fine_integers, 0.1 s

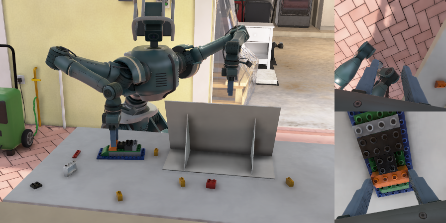R 219 -451 64, 0 0 -100, 64 -77 0, 62. L 388 139 173, 0 0 -100, 61 -80 0, 40. Base. Camera 1402 -1509 737, -61 72 -33, 76 65 1
21905,-45140,6429,29517,10750,-28,6151,38841,13877,17273,29749,10038,-84,3954,0,0,0

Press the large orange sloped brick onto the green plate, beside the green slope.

21903,-45149,6315,29513,10747,-28,2151,38828,13868,17272,29749,10039,-83,3954,13,-15,1
